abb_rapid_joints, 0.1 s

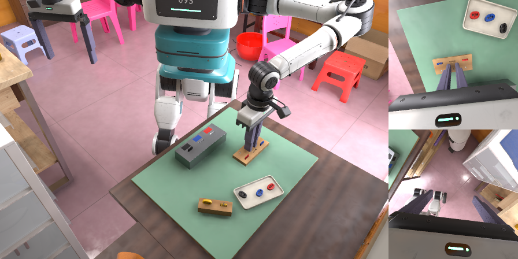R joints -24 129 40 108 -53 87 -141, 390 -297 270, 0 0 -100, 0 -100 0, 128. L joints 105 53 -118 109 -87 72 -70, 432 263 41, 0 0 -100, 83 -55 0, 14. Torso joints 303. Base. Camera 1078 211 728, -70 -14 -70, -19 98 0
T_ROB_R: MoveAbsJ [-23.5,129.3,39.6,108.5,-53.3,87.3,-141.0], vmax, fine, tool0;
T_ROB_R: g_MoveTo 128.0;
T_ROB_L: MoveAbsJ [104.9,53.4,-117.9,109.4,-86.8,72.3,-70.2], vmax, fine, tool0;
T_ROB_L: g_MoveTo 14.2;
Set_torso [303.2];
Set_base [0.0,0.0,0.0];

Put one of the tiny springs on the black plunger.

T_ROB_L: g_MoveTo 10.2;
